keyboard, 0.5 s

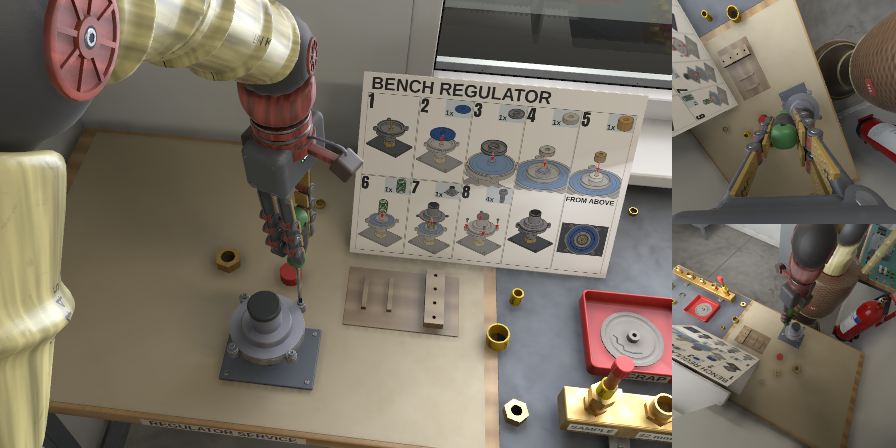R -45 694 523, 4 100 -3, -49 0 -87, 30. Camera 950, 0 79 61, 100 -1 0

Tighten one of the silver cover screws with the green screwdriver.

> f1 q38 x9
